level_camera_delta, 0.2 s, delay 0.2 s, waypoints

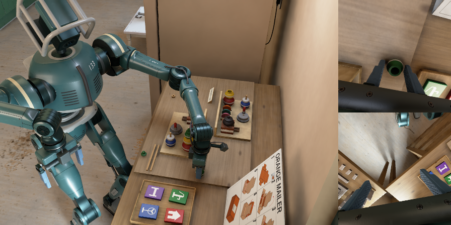R -342 827 692, 0 100 0, 68 0 74, 110. L 100 1054 879, -1 100 -1, -22 -1 -97, 43. Base. Camera 1088, -1 65 76, 100 2 0

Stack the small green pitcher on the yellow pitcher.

L500495500501500499488 B500500500
